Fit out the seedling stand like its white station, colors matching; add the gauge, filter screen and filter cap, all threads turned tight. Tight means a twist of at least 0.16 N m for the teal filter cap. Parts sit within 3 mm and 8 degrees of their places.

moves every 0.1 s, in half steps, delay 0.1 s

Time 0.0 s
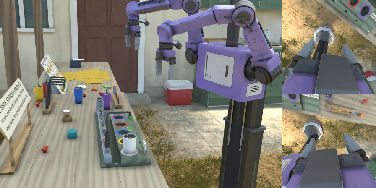C516 R489561713500600500449500586094e568496687 L530581613500600500448500586094e606505584

hold
R500494500 L500494500
R500480500e500482500 L500480500e500482500
R500460500e500464500 L500460500e500464500
R502444500e500448500 L500444500e502448500
R502440500e500444500 L502440500e502444500
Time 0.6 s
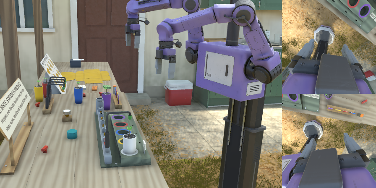C516 R489558713500600500449500586094e568491687 L530577613500600500449500586094e606500584

R502444500e500444500 L502444500e500444500
R500460500e498452500 L500460500e498452500
hold
L500494500
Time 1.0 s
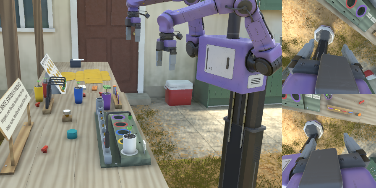C516 R489549713500600500449500586094e568483687 L530568613500600500448500586094e606492584

hold
hold
hold
hold
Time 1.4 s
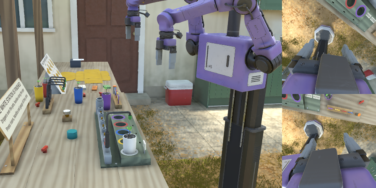C516 R489549713500600500449500586094e568483687 L530568613500600500448500586094e606492584

R502500500
R501506496499498496500
R504520489500496490500e486500511
R506536479500492480500e473502521
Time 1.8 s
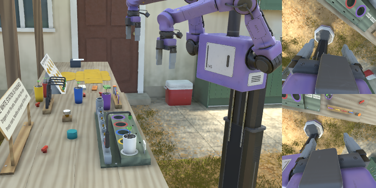C516 R489550713502600500448501585094e567483687 L530568613500600500448500586094e606492584

R510552468500488469500e463504531
R515564459501484461500e450508540
R519572452500480455500e440512550
R524576445501476453500e432518560
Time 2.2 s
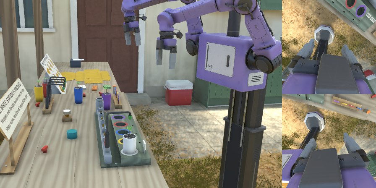C516 R491559707521598502442511581094e560484693 L530568613500600500448500586094e606492584

R528574442503470453500e423526569
R527568440504466455500e421536578
R522556441505462460500e416546585
R512544443504462469500e418558593
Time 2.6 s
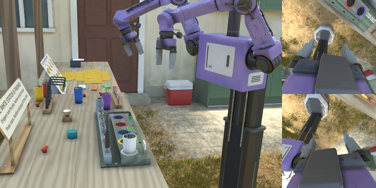C516 R496571697545589510434526570094e547489704 L530568613500600500448500586094e606492584

R501532449502462479500e420568596
R486518458501464492500e427580599
R472506469496470503500e435588602
R458494481495480515500e448596601
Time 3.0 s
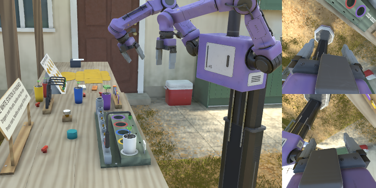C516 R494575690549584522423531555094e534501720 L530568613500600500448500586094e606492584

R444484496491490526500e460602601
R432474517488502535500e472608599
R424468539487514541500e485608594
R422466561488526543500e496606588
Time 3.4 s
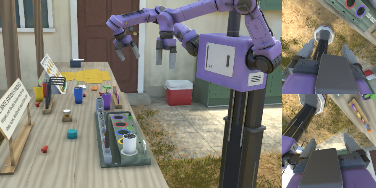C516 R484572691534592518417521552094e529518736 L530568613500600500448500586094e606492584

R425466579487536541500e507602580
R430468596489542539500e515596570
R441472607490546536500e520590561
R451478611492546532500e524576552
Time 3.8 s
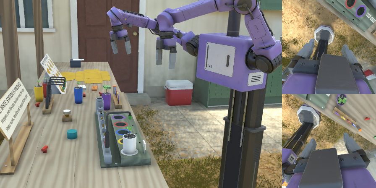C516 R471566707512599505429506571094e530534749 L530568613500600500448500586094e606492584

R464484604495544525500e524564542
R476488592495538519500
R485492574497530515500
R491494550498522511500
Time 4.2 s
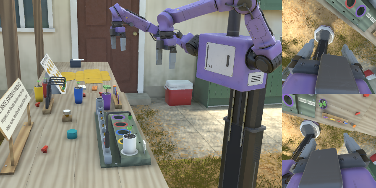C516 R467564721502600500444501583094e534544755 L530568613500600500448500586094e606492584

R495498527
R498498511
hold
hold
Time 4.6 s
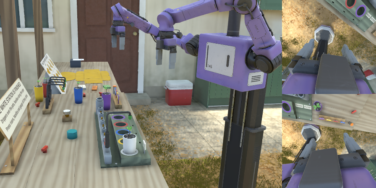C516 R466564725500600500449500586094e535545756 L530568613500600500448500586094e606492584

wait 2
L512506475
L524512445
L541520405
L556526376e557492422
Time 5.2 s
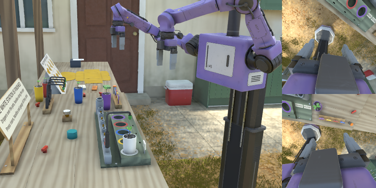C516 R466564725500600500449500586094e535545756 L533570606500600500449500586094e609491580

L565532356e567498412
R502502498 L569534349e571504410
R502524500500504500500 L571536346e573508413
R500554500500510500491 L571536346e574514417
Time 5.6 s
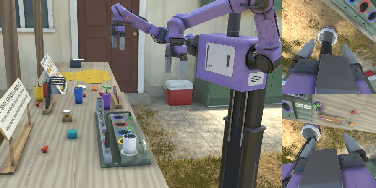C516 R466564725500600500449500586094e535546756 L542574586499600500448499586094e621491565

R500592502500516500500 L571536344e575522421
R500620502502522500476 L571536344e576528425
R500642502502526500500 L570536342e574534429
R500654500500528500484 L570536342e571538434
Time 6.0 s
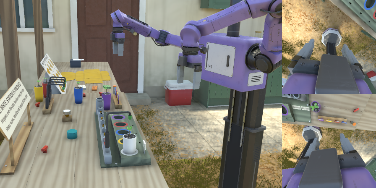C516 R466579725500600500457500590068e538553759 L554580560499600501449499586094e634495552

R500658500500528500500 L570536342e570542438
R502660500500526502496 L570536342e565546443
R502656500500526502500 L569536345e560548448
R502650500500524502500 L566534353e553548456
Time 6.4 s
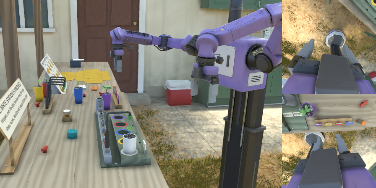C516 R466605725501600501472499596048e542558761 L565586535499600501449499586094e645502542

R500628500498520500500 L556528376e540542466
R500604502 L543522404e528532476
R500570502 L526512440e516520487
R498542502500504502500
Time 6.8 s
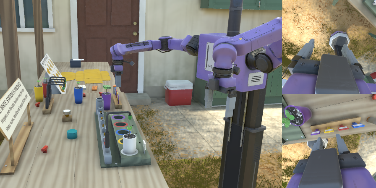C516 R467626725501600500482500598048e541559760 L574591516500600501449499586094e651509537

R500522502500502502500
hold
hold
R500500498
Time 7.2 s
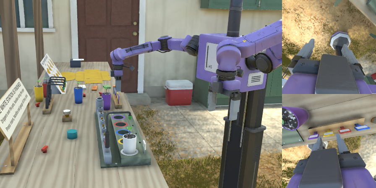C516 R467630725500600500483500598048e541559760 L575591514500600500449500586094e651509537

hold
hold
hold
R496512501500498500500
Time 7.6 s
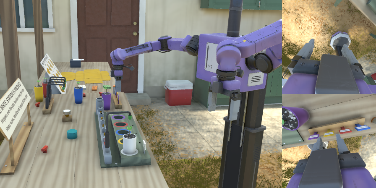C516 R467630725500600500483500598048e541559760 L575591514500600500448500586094e651509537

R492526499
R492540499
R496546499500498500500
R498538500
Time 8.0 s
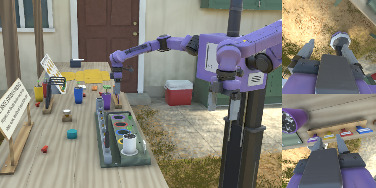C516 R465635725500600501482500598048e538557759 L575591514500600500448500586094e651509537

R500522500500500500487
R500510500 L502500500
R502502500500500500500
hold
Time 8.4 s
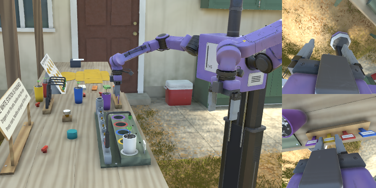C516 R465638725500600501482499598039e537556758 L575591514500600500448500586094e651509537

R500498500500500500495
R500476500
R500446500
R500414500
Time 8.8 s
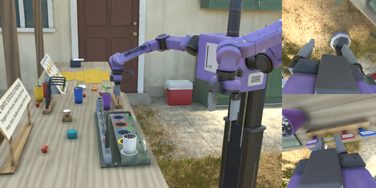C516 R465635725500600501482500598039e538557759 L575591514500600500448500586094e651509537

R503396493
R507400474
R513412449
R522432408
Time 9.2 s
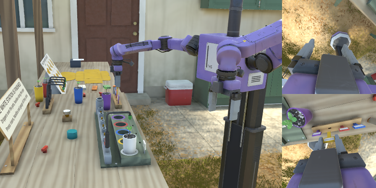C516 R466619721500600500482500598039e540558760 L575591514500600500448500586094e651509537

R529452373
R537472347
R540490334500500498500
R542500331
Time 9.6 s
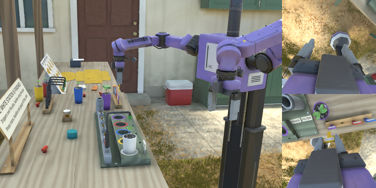C516 R471612699500600501482499598039e533549755 L575591514500600500448500586094e651509537

R541506330e429432416
R542506331498500498500e431438403
R543506329e433446390
R543506329e439450379
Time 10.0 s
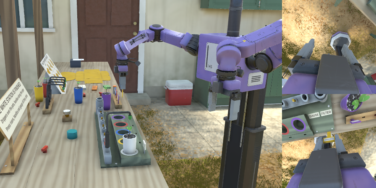C516 R479613668501600502482498598039e522538739 L575591514500600500449500586094e651509537

R541506328e445458370
R541504328e454468360
R541504328498500498500e463476354
R541504330e472486351
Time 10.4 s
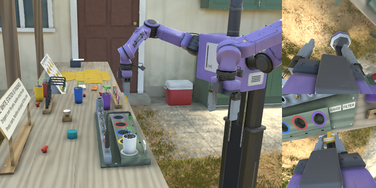C516 R485614644501600502482498598039e513532717 L575591513500600500448500586094e651509537

R541504330e484494348
R541506328e494504347
R541506328e506514344
R541504328e518522344
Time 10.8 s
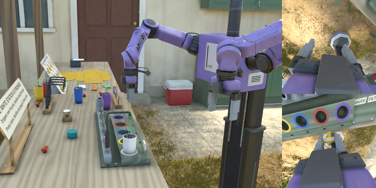C516 R491615617502600502482499598039e512531692 L575591513500600500448500586094e651509537

R541504328e532530342
R541508328498500500500e546544343
R541514330e560560342
R538532342
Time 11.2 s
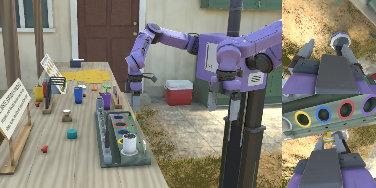C516 R499616586503600502482498598039e518538666 L575591513500600500448500586094e651509537

R535550361
R524564402
R515568440
R505554475498500500500
